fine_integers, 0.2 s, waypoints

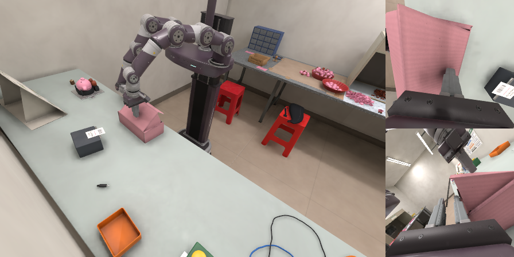R 442 -96 118, 10 99 9, 84 -4 -55, 23. L 560 18 124, 0 0 -100, 100 -6 0, 0. Base. Camera 1021 692 739, -64 -41 -66, -62 78 12
44179,-9649,11797,-13977,-6661,-8783,2272,56000,1850,12391,-22837,-21570,-106,0,0,0,0

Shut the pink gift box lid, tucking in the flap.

43034,-11488,12922,-13847,-6810,-9056,2830,56013,1826,12418,-22839,-21575,-111,0,-1,-20,-1
